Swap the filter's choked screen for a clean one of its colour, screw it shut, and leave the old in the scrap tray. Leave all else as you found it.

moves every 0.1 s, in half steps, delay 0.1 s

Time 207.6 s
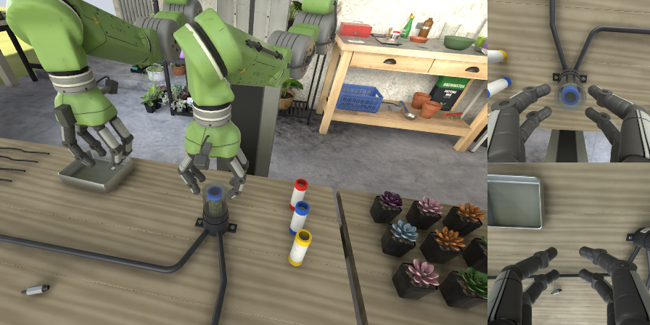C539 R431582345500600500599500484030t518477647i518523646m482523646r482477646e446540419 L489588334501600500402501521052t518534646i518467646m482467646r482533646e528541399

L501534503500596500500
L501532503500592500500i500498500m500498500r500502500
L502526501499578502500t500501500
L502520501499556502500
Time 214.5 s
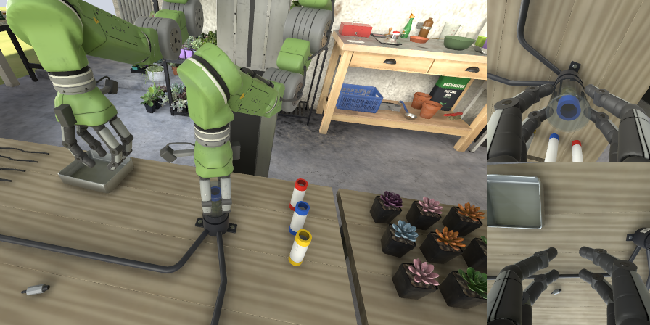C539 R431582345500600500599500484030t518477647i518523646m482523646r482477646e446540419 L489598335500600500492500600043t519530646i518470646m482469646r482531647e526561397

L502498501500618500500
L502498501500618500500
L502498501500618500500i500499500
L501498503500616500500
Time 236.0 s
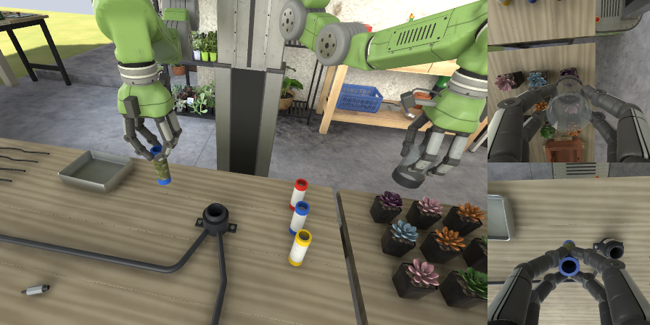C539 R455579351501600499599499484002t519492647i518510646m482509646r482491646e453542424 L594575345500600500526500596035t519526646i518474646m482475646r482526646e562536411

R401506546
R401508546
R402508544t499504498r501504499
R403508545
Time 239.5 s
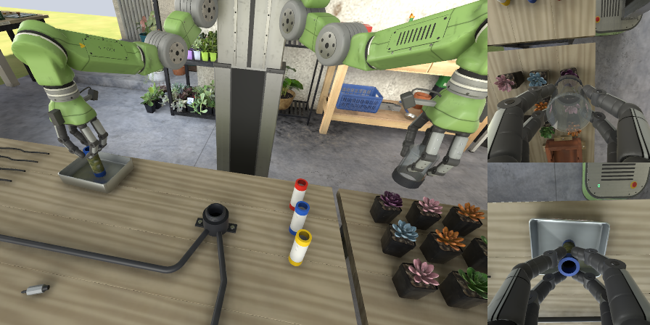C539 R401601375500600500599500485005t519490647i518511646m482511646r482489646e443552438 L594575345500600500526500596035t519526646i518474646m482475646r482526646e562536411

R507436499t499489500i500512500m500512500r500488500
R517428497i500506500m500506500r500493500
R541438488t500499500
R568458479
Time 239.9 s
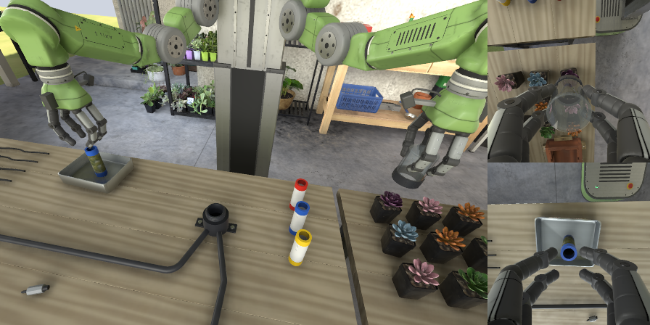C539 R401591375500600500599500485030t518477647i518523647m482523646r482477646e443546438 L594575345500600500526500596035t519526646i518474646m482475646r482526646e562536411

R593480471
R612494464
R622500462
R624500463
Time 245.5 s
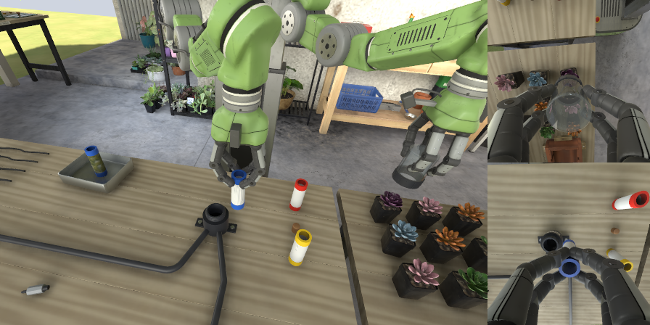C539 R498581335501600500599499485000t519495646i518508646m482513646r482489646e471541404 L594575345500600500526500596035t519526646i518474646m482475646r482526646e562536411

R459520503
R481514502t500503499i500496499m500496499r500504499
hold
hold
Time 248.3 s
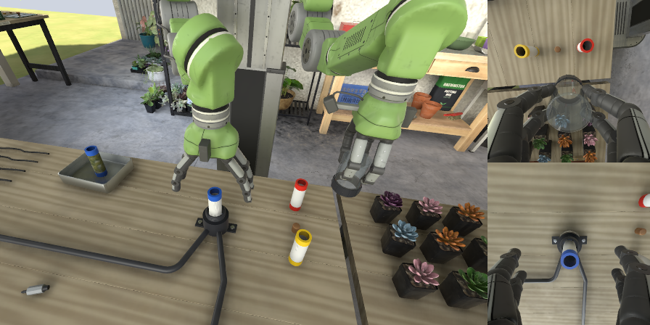C539 R488588335500600500599500486126t519425646i518573647m482573647r482427646e466545407 L554575337501600500526499596035t519525646i518475646m482475646r482525646e551540409

R431468514e489496499 L389496492i500524491m500522492r500475491e469490485
R409484519 L389496496e467492485
R399494521e476504513 L391498497e466494484
R395498521e478506509 L394498501e464492483
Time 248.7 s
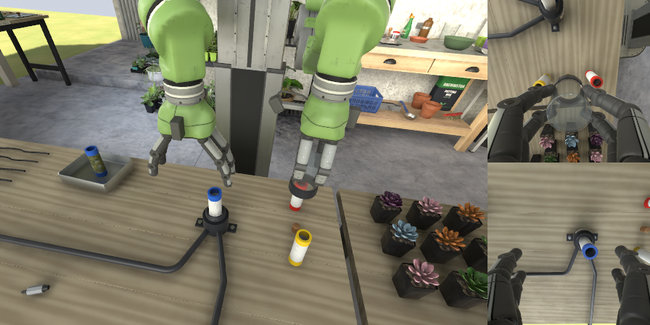C539 R475581338500600500599500486126t519426646i518573647m482573647r482426646e461543409 L531575335501600501526499596035t519525646i518475646m482475646r482525646e544539406

R398498520e479508508 L395500501e464490483
R398496520e480506506 L397498502e462488482
R398496520 L401498504
R399498521 L407498505
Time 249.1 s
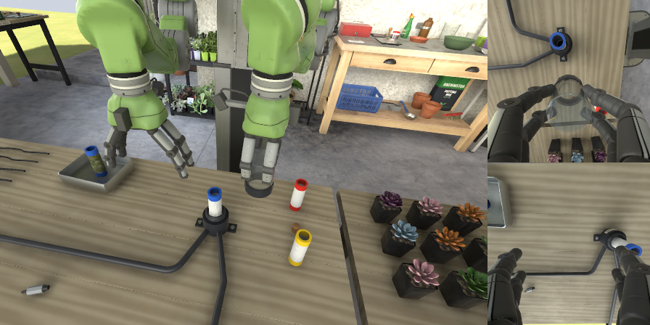C539 R456580341500600500599500486126t519426646i518573647m482573647r482426646e453546414 L511575334501600501526499597035t519525646i518475646m482475646r482525646e536536402

R407498520 L414498504
R424498515 L435504502
R446498512 L459512503
R474498508 L483508503
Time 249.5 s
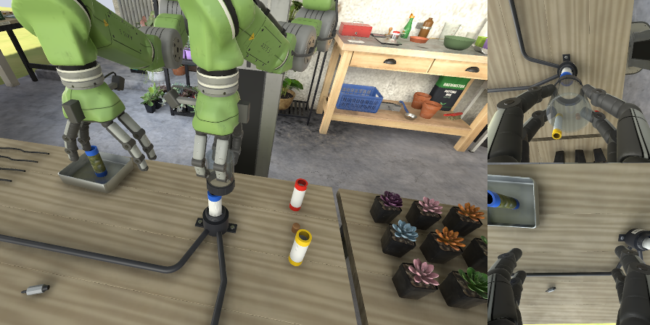C539 R434580345500600500599500486126t519426646i518573647m482573647r482426646e446545416 L491576335501600500526499597035t519525646i518475646m482475646r482525646e528536398

Lt499491497i500516495m500514496r500483495
hold
hold
R502498501 Lt499489497i501517495m501516496r501481494
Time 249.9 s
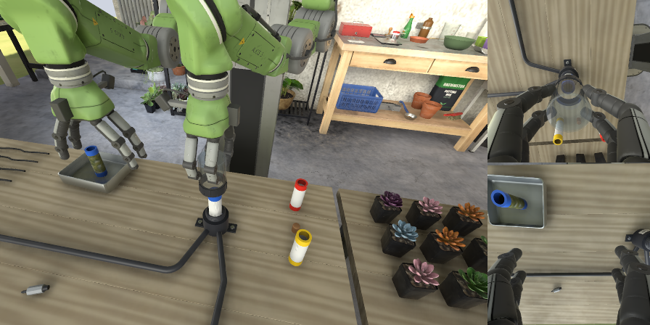C539 R431580346500600500599500486126t519426646i518573647m482573647r482426646e445545417 L488577335500600500526500596035t519526646i518475646m482475646r482526646e527537398

L502500501i501518494m501517495r501480493
L502510501500492500500
L502528501500478500500
L501544503500460500500
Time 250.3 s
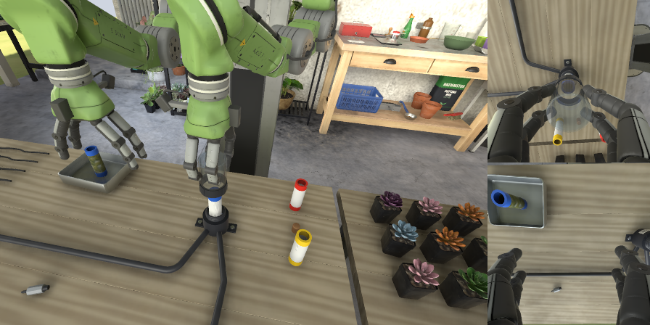C539 R431580346500600500599500486126t519426646i518573647m482573647r482426646e445545417 L488578335500600500524500597035t519526646i518475646m482475646r482526646e527538398

L501558503500442500500
L501556503497438501500t499487496i501521493m501520494r501478492
L502542501497444501500t499485495i501523491m501522492r501475490
L501532503500452500500t499483494i501526490m501525491r501473489
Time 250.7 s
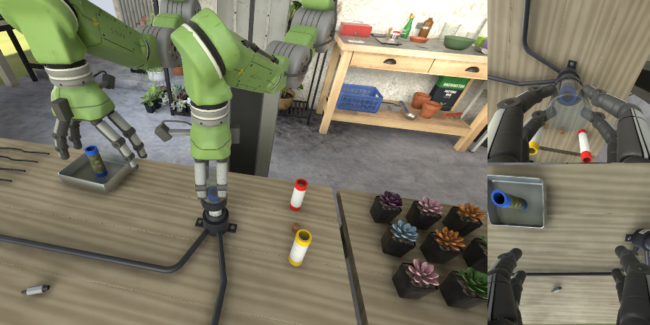C539 R431580346500600500599500486126t519426646i518573647m482573647r482426646e445545417 L488589335500600500488500599035t519526646i518475646m482475646r482526646e527547399

L501526503500458500500
L502522501500462500500
L502516501499468502500r500474490
L501508503499482502500t500487496i500522492m501521493r501477492
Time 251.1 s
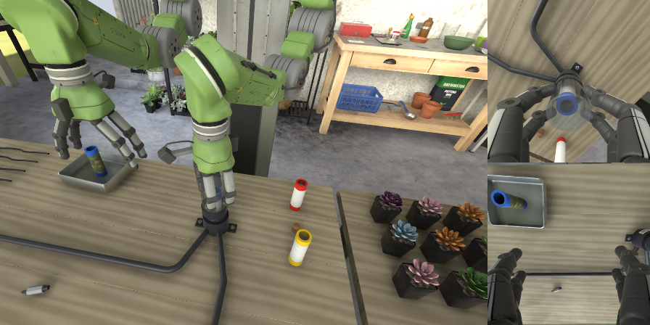C539 R431580346500600500599500486126t519426646i518573647m482573647r482426646e445545417 L488595335500600500457500590035t519525646i518475646m482475646r482525646e526555398

L502504505t500490497i501518494m501517495r501482494
Lt500487496i500520494m500521493r500478493
Lt499485495i500523492m500524491r500475491
L498500504501512498500t499482494i500527490m500528489r500472489
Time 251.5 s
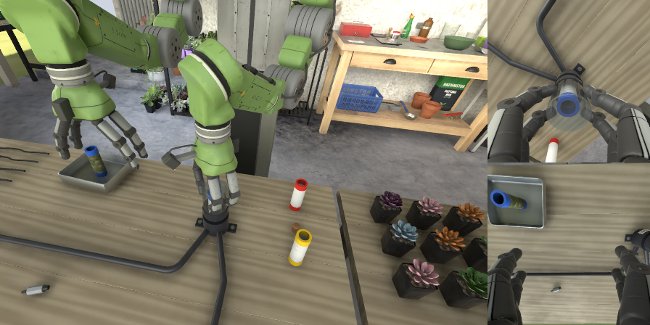C539 R431580346500600500599500486126t519426646i518573647m482573647r482426646e445545417 L489596335499600500450500586035t519525646i518475645m482475646r482526646e526560398

L498502504501552498500
L497502501500594500500t499483494m500527489
L498502504500616500500i500526491r500473490
L498502504500620500500t499484494i500525491m500526490
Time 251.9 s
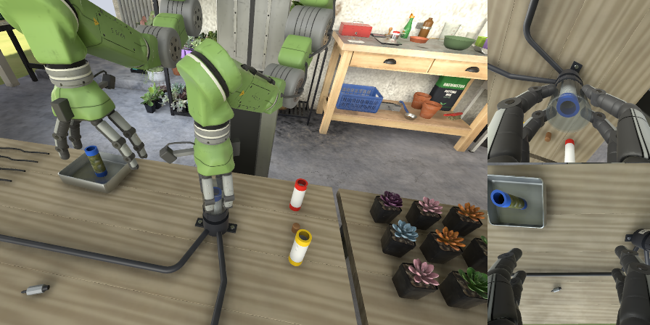C539 R431580346500600500599500486126t519426646i518573647m482573647r482426646e445545417 L489596335500600500472500596034t519525646i518475645m482475646r482526646e526559398

L496502503500622500500
L498502504500622500500
L498502504501620498500
L498502504501620498500t499483494i500526490r500472489
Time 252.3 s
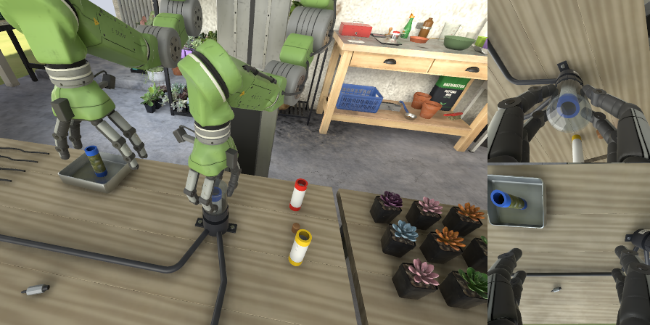C539 R431580346500600500599500486126t519426646i518573647m482573647r482426646e445545416 L489596335499600500562501578034t519525645i518475645m482475646r482526646e527557398

L498502504500622500500
L498502504500622500500
L499502502500620500500
L499502502500620500500
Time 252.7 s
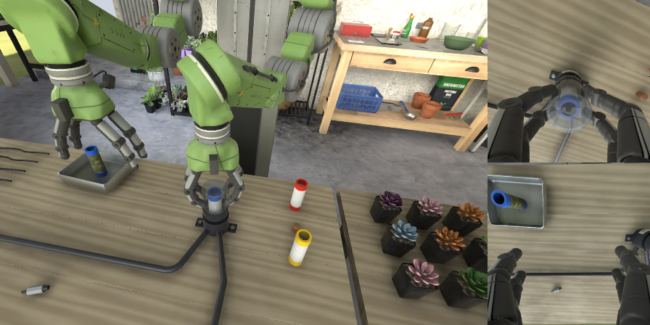C539 R431580346500600500599500486126t519426646i518573647m482573647r482426646e445545417 L488597335500600500600500504034t519525645i518475645m482476646r482526646e527555399

L499502502500620500500
L499502502500622500500
L499502502500622500500
L499502502500620500500
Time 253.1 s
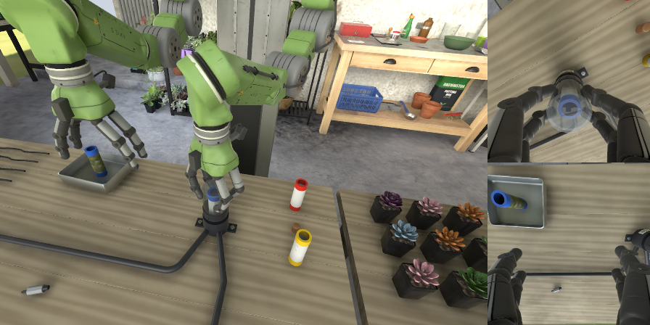C539 R431580346500600500599500486126t519426646i518573647m482573647r482426646e445545416 L488597335500600500569500427034t519525645i518475645m482476646r482526646e527552399

L499502502500620500500
L499502502499622502500
L499502502499622502500
L499502502500620500500m501527489
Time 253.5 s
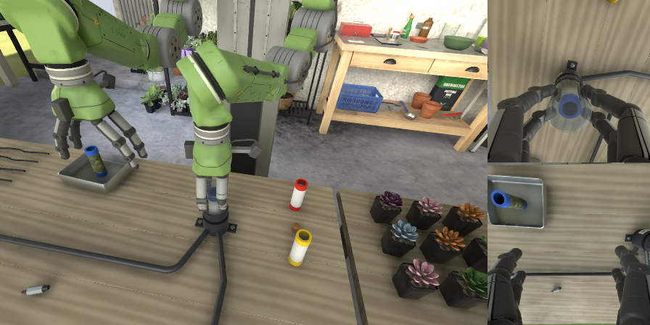C539 R431580346500600500599500486126t519426646i518573647m482573647r482426646e445545416 L489597335500600500490500400034t519525645i518475645m482475646r482525646e528549400

L497502501500620500500
L497502501500622500500
L499500502500622500500
L499500502500620500500t499483494i501528489m501528489r501472489
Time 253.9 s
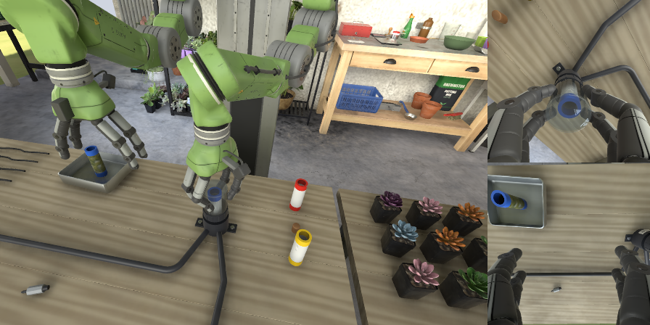C539 R431580346500600500599500486126t519426646i518573647m482573647r482426646e445545416 L489597335500600500418500442034t519525645i518475645m482475646r482525646e528546400

L497502501500620500500i501528489m501528489r501471489
L499500502499620502500i501528489m501528489r501471489
L499500502501622503500i501528489m501528489r501471489
L497502501502622501500i501528489m501528489r501472489
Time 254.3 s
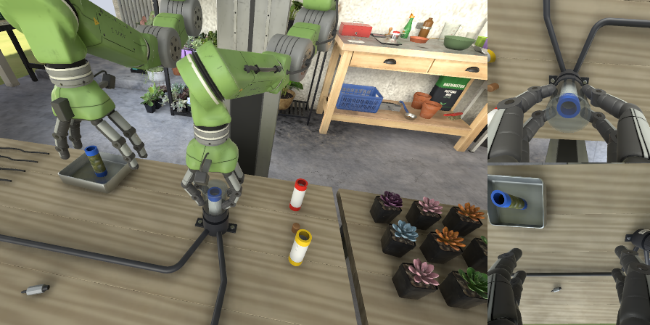C539 R431580346500600500599500486126t519426646i518573647m482573647r482426646e445545416 L489597335500600500403500523034t519525645i518475645m482475646r482525646e528543401

L497500501500620500500
L496500503500610500500
L496500503500568500500
L497500501500526500500
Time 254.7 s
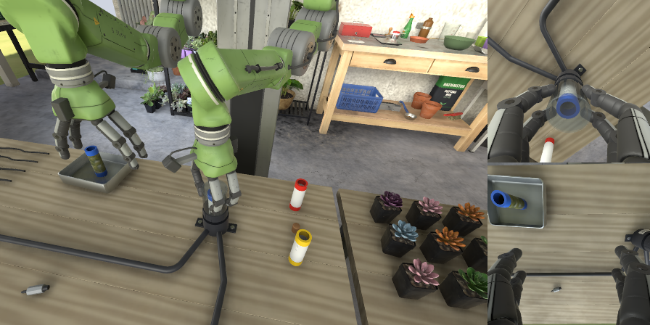C539 R431580346500600500599500486126t519426646i518573647m482573647r482426646e445545416 L489597335500600500452500588034t519525645i518475645m482475646r482525646e528539401

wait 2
Lt499488496i501520493m501520493r501479493
Lt500496499i500506499m500506499r500494499
Lt500501500i500499500m500499500r500501500
L498498504t500501500m500499500r500501500
Lt500501500i500498500m500498500r500501500
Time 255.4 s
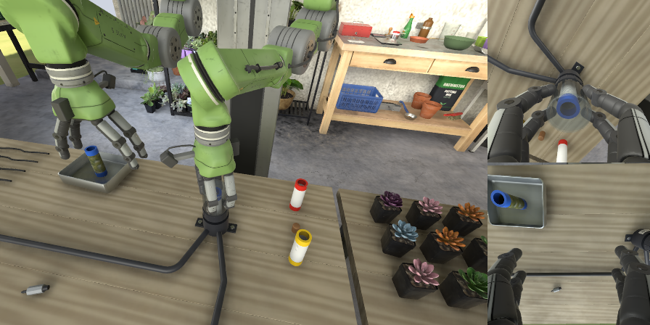C539 R431580346500600500599500486126t519426646i518573647m482573647r482426646e445545416 L489597335500600500462500592036t519526645i518474646m482474646r482527646e528539401

L498500504500492500500t500502500i500498500r500501500
L498500504500452500500m500499500
L499500502500410500500t500501500
L501500503500388500500t500499500
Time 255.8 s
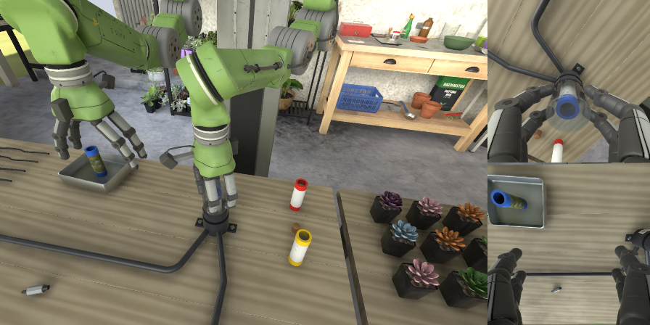C539 R431580346500600500599500486126t519426646i518573647m482573647r482426646e445545417 L488597335500600500456500590040t519528645i518472646m482471646r482529646e528539401

L501498503500384500500t500499500m500502499
L503498504500382500500
L500500504500382500500m500503499
L500500504500382500500
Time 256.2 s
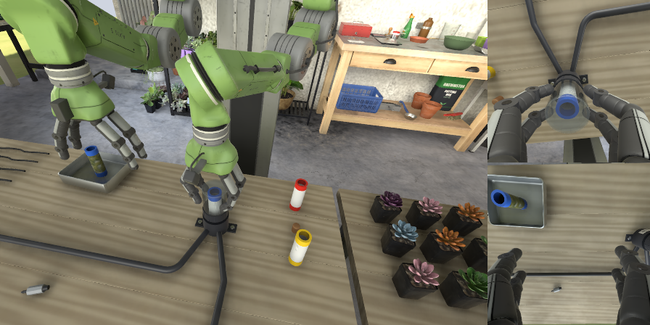C539 R431580346500600500599500486126t519426646i518573647m482573647r482426646e445545417 L488597335500600500402500521041t519528645i518471646m482470646r482529646e528543401

L501498503500382500500i500501500m500503500
L501498503500382500500
L501500503500382500500
L499498502500382500500
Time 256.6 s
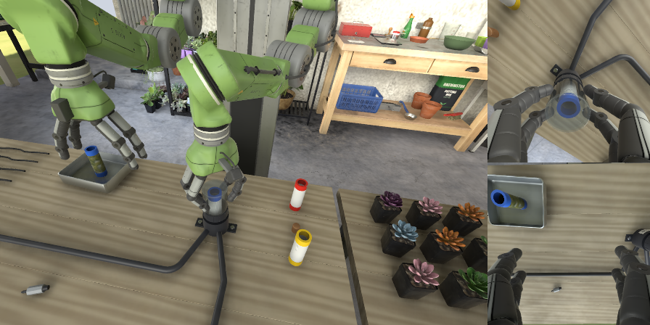C539 R431580346500600500599500486126t519426646i518573647m482573647r482426646e445545417 L488597335500600500420500440041t519528645i518471646m482471646r482529646e528546400

L499498502500382500500
L499500502500382500500
L499498502500382500500i500502499m500502499
L501498503501382498500m500500499
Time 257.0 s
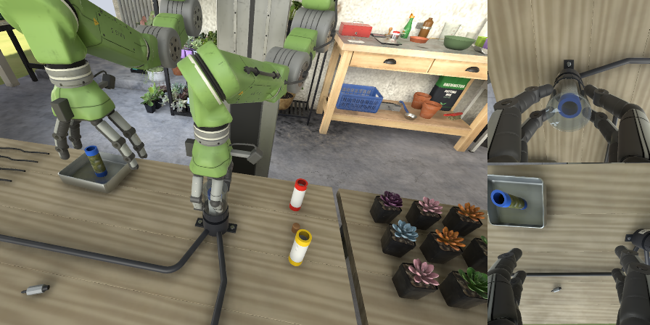C539 R431580346500600500599500486126t519426646i518573647m482573647r482426646e445545417 L488597335500600500493500400042t519529646i518471646m482472646r482529646e528550400

L501498503500382500500t500499499m500499500
L501500503500382500500t500498499
L501500503500382500500
L501498503500382500500t500497499i500501500
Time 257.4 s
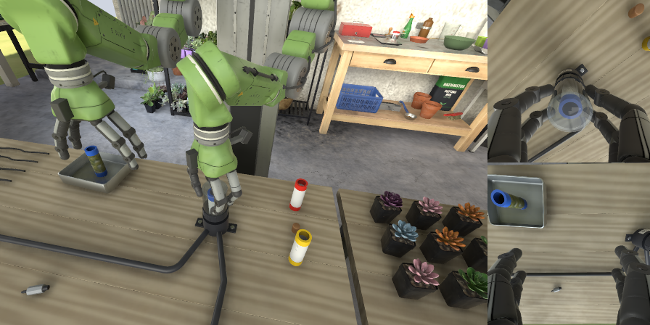C539 R431580346500600500599500486126t519426646i518573647m482573647r482426646e445545417 L488597335500600500571500429042t519530645i518472645m482472646r482529646e527553399

L501498503500382500500
L501498503500384500500t500496499i500500501
L501500503500384500500
L501498503500382500500
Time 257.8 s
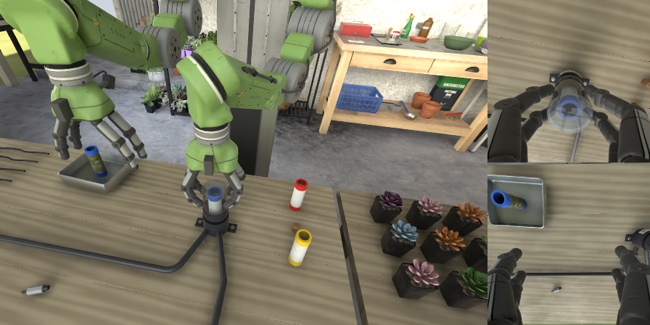C539 R431580346500600500599500486126t519426646i518573647m482573647r482426646e445545417 L488597335500600500600500507041t519529645i518472645m482472646r482529646e527556399

L501498503500382500500r500499499
L499498502500382500500
L499498502500382500500
L499498502500382500500t499498500
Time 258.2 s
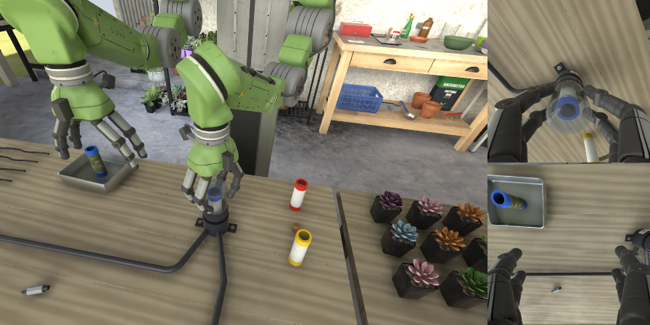C539 R431580346500600500599500486126t519426646i518573647m482573647r482426646e445545417 L488597335500600500560500580040t519527645i518472646m482471646r482529646e526558398

L499498502499382502500
L502500501500382500500r500499500
L502498501500390500500
L501498503500430500500t500500501m500502500
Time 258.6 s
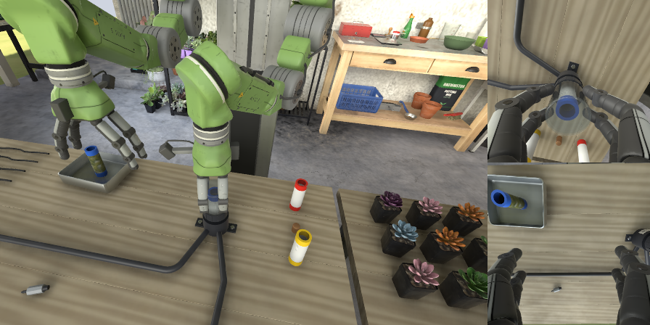C539 R431580346500600500599500486126t519426646i518573647m482573647r482426646e445545417 L488597335500600500479500598038t518526645i518472646m482470646r482529645e526560397

L501498503500472500500t501500501
hold
Lt501501500m500503500
hold
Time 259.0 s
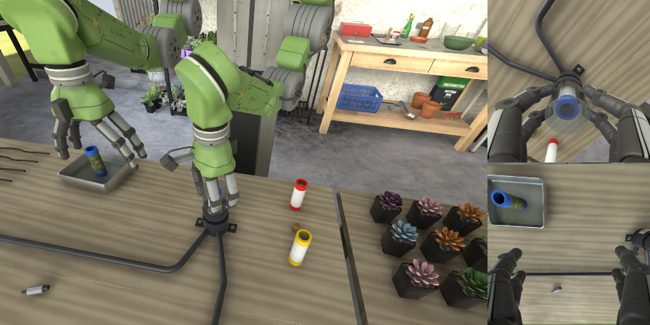C539 R431580346500600500599500486126t519426646i518573647m482573647r482426646e445545417 L488597335500600500450500586039t519527646i518472646m482470647r482529646e526560397

Lm500504499
L503498504
L505500503m500504499r500499501
Lm500504499
L503498504i500500499
hold
Lr500500499
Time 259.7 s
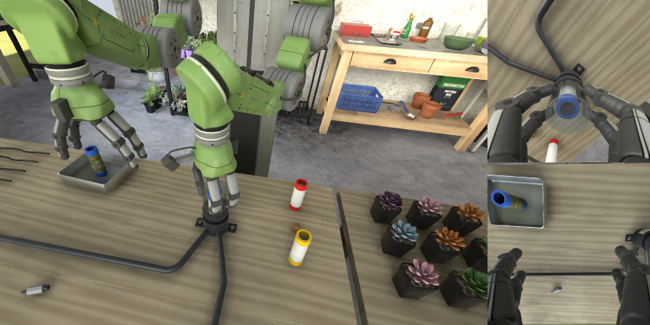C539 R431580346500600500599500486126t519426646i518573647m482573647r482426646e445545417 L489597335500600500450500587040t519528646i518472646m482472646r482529647e526561397

Lt499497501i500498501m500500501r500496500
Lt499490498i500515497m500516496r500483495
Lt499479493i500532489m500532488r500467488
L502498501498502499500t500472487i500542480m500544478r500458479
L502498501500514500500t500475490i500536484m500539482r500464483
L501498503500536500500t499480492i500530488m500532487r500469487
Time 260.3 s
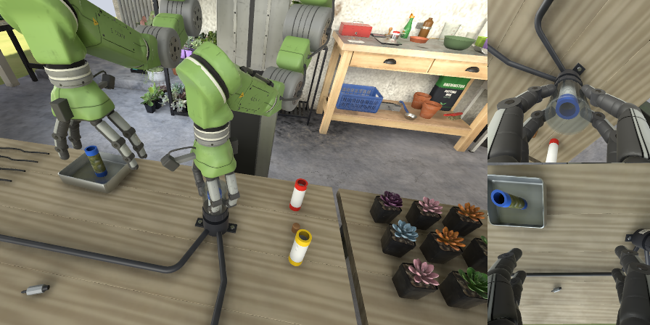C539 R431580346500600500599500486126t519426646i518573647m482573647r482426646e445545417 L489597335500600500451500587033t519524645i518475645m482474646r482525646e526561397

L501498503500568500500t499487496i500520493m500522492r500478492
L501498503500598500500t499490497i500517495m500519494r500481494
L501498503499614502500
L502498501499620502500t499487496i500520494m500522493r500479493
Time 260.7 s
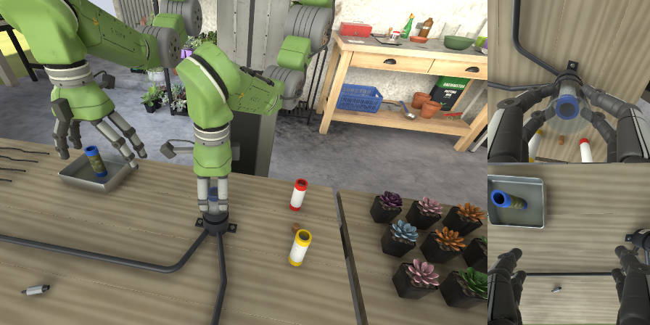C539 R431580346500600500599500486126t519426646i518573647m482573647r482426646e445545417 L489597335500600500504500600035t519525646i518474646m482474646r482525646e526560398

L501498503500622500500t499485495i500522492m500524491r500476491
L501498503500622500500i500523492m500525491r500475491
L499498502500622500500r500476491
L501498503500622500500i500522492m500524491
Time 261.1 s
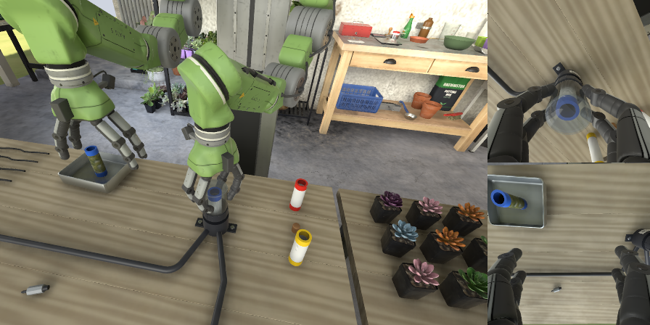C539 R431580346500600500599500486126t519426646i518573647m482573647r482426646e445545417 L489597335500600500580500560034t519525646i518474646m482474646r482525646e527559398

L501498503500622500500
L499498502500622500500
L499498502500622500500
L501498503500622500500
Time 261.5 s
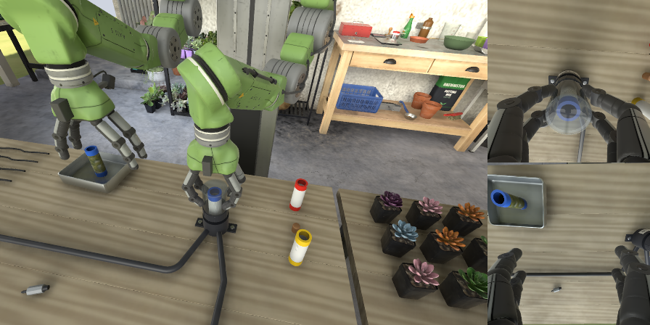C539 R431580346500600500599500486126t519426646i518573647m482573647r482426646e445545417 L489598335500600500597500477034t519525646i518475646m482474646r482525646e527556399

L501498503499624502500
L499498502499622502500
L499498502500622500500
L499498502500622500500
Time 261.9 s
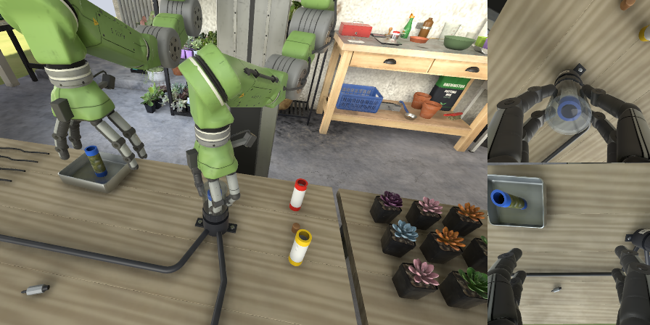C539 R431580346500600500599500486126t519426646i518573647m482573647r482426646e445545417 L489598335500600500543500410034t519525646i518475646m482474646r482525646e528554399

L501498503500622500500
L501498503500622500500
L501498503500622500500
L501498503500622500500
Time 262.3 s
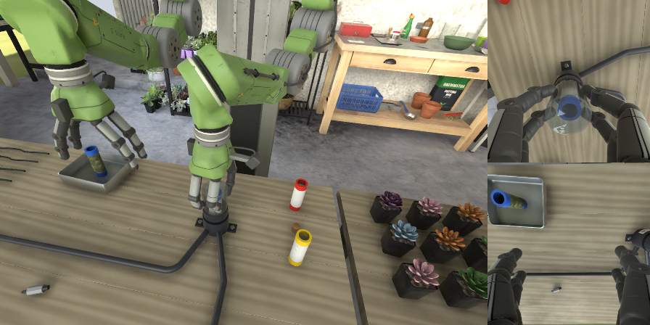C539 R431580346500600500599500486126t519426646i518573647m482573647r482426646e445545417 L489598335500600500457500410034t519525646i518474646m482474646r482525646e528551400

L501498503500622500500
L501498503500622500500
L501498503500622500500
L501498503500622500500
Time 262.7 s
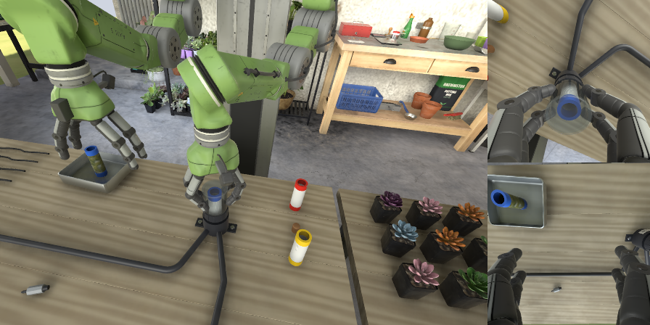C539 R431580346500600500599500486126t519426646i518573647m482573647r482426646e445545417 L489598335500600500403500476034t519525646i518475646m482474646r482525646e528547400

L501498503500622500500
L501498503500622500500
L501498503500622500500
L501498503500622500500
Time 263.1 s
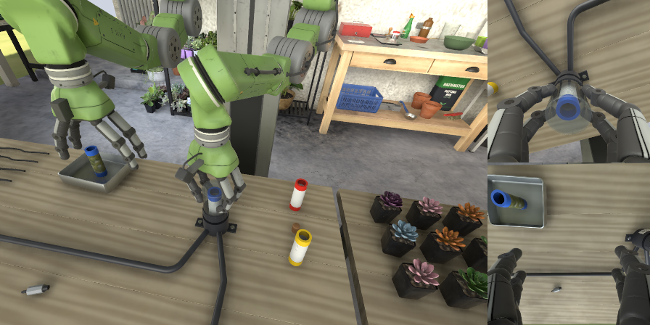C539 R431580346500600500599500486126t519426646i518573647m482573647r482426646e445545417 L489598335500600500420500560034t519525646i518474646m482474646r482525646e528544401

L501498503500596500500
L501498503500548500500
L501498503500514500500t499488496i500518495m500519494r500481494
Re499502497 Lt499491497i500514496m500516495r500485495e499484497
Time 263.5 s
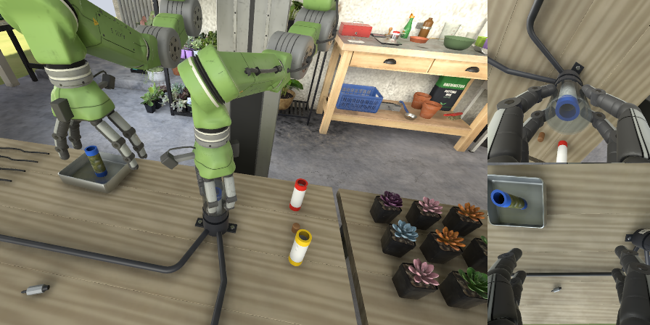C539 R431580346500600500599500486126t519426646i518573647m482573647r482426646e445545417 L489598335500600500462500592034t519525646i518474646m482474646r482525646e529541401

hold
Lt499490497i500516496m500518495r500483495
hold
Lt500495499i500508498m500509498r500491498
Lt501500500i500501500m500501500r500500501
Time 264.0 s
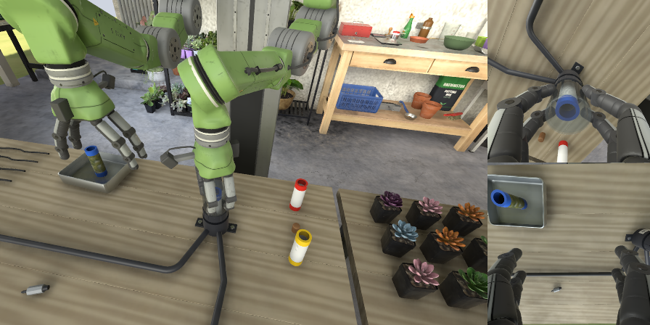C539 R431580346500600500599500486126t519426646i518573647m482573647r482426646e445545417 L489598335500600500463500593036t519526646i518473646m482473646r482526646e529539401

Lt500501500i500499500m500499500r500501500
L501498503500498500500t500502500i500499500m500499500r500501500
Lt499502500i500498500m500498500r500502500
Lt500502500r500502500
L502498501500474500500
L502498501500428500500i500499500
